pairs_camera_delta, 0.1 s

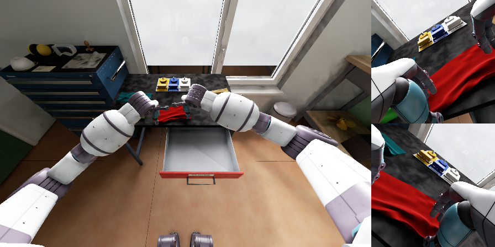R 7 -69 784, 0 61 79, -16 -78 60, 45, tips 21 26 153, 30 90 155, 6 91 155. L -178 -32 758, 0 62 78, 16 77 -61, 45, tips 21 -26 153, 30 -91 155, 6 -91 155. Base. Head 0 52. Camera 1418, 0 -62 -79

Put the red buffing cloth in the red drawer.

R: position x=+0 y=+1 z=+2 grip=-1 thumb thumb_x=+0 thumb_y=+0 thumb_z=+0 index index_x=+0 index_y=-1 index_z=+0 middle middle_x=+0 middle_y=+0 middle_z=+0 | L: position x=+0 y=+1 z=+2 grip=-1 thumb thumb_x=+0 thumb_y=+0 thumb_z=+0 index index_x=+0 index_y=+0 index_z=-1 middle middle_x=+0 middle_y=+0 middle_z=+0 | base forward=+0 left=+0 turn_left=+0.0
